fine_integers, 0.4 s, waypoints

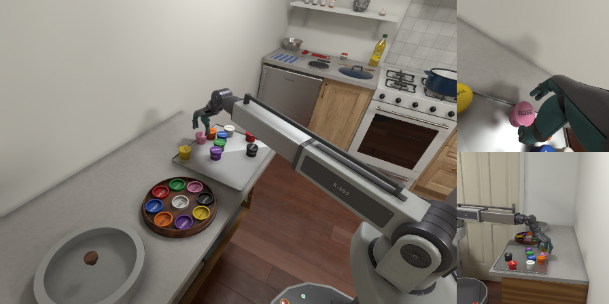R 713 -560 937, 0 0 -100, 77 -64 -1, 65, tips 15 8 122, 24 88 123, 6 87 123, -9 31 77, -18 32 68. Camera 508 419 1565, 5 -80 -60, -99 -13 9
71257,-56008,93684,-28393,-13329,18,6466,1487,777,12164,2390,8758,12303,624,8729,12321,-887,3096,7702,-1803,3178,6783

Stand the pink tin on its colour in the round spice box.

71173,-56303,93236,-28500,-13228,83,6478,1492,751,12159,2359,8741,12307,633,8734,12327,-899,3110,7737,-1814,3231,7089
